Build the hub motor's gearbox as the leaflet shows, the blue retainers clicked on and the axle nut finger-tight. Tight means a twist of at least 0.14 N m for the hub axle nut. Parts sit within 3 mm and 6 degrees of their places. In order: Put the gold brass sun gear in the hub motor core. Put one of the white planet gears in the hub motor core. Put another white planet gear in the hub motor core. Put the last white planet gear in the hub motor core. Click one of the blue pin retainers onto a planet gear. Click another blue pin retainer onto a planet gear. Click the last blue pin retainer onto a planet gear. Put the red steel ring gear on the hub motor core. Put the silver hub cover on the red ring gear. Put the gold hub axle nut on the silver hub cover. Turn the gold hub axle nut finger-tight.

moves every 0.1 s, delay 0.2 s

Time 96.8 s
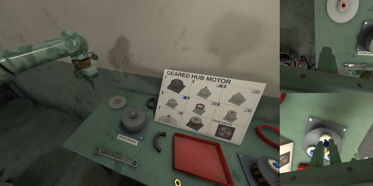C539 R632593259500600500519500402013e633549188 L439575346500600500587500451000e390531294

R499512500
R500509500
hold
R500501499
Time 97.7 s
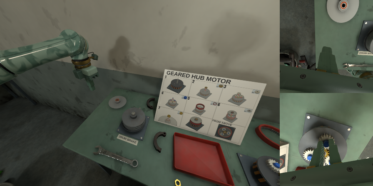C539 R631600260499600500519501402013e633550187 L439575346500600500587500451000e390531294

hold
hold
hold
R500503499
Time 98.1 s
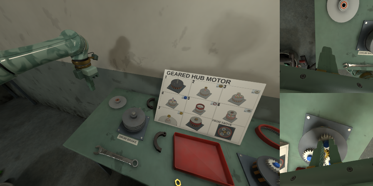C539 R631601260500600501519501402013e633550188 L440575346500600500587500451000e391531294

R500498499e500502501
R500497500e500502501 L501499500
Re500501500
hold
hold
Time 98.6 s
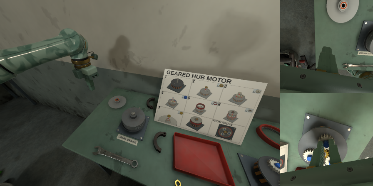C539 R630600259499600500519500402013e633550187 L439574345500600500587500451000e390531293

R500497500500500500510
R500497500500500500509
hold
hold
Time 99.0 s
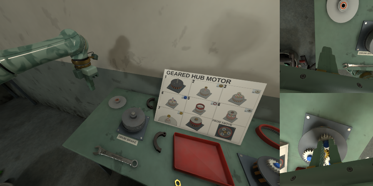C539 R630600260499600500519500402023e633550187 L439574346500600500587500451000e390531294

hold
hold
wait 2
R501490500500501500504
R505481503500503500500
